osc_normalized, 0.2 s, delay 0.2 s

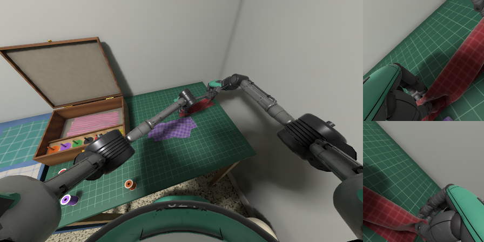R 690 -178 55, 12 7 -99, 83 53 14, 0, tips 16 40 124, 21 55 125, 4 54 125, -12 49 122, -27 51 109. L 598 -19 18, 0 -1 -100, -97 -25 0, 1, tips 15 -39 123, 21 -54 125, 4 -56 125, -12 -50 122, -27 -52 109. Base. Head 0 48. Camera 108 0 550, 61 0 -79, 0 -100 0

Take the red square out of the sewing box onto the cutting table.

[-0.040, -0.021, 0.071, -0.012, 0.011, -0.007, 1.00, 0.000, 0.000, 0.000, 0.000, 0.000, 0.000, 0.000, 0.000, 0.000, 0.000, 0.000, 0.000, 0.000, 0.000, 0.000, -0.007, -0.006, 0.111, 0.011, -0.012, -0.022, 1.00, 0.000, 0.000, 0.000, 0.000, 0.000, 0.000, 0.000, 0.000, 0.000, 0.000, 0.000, 0.000, 0.000, 0.000, 0.000, 0.000, 0.000, 0.000, 0.000, 0.000]
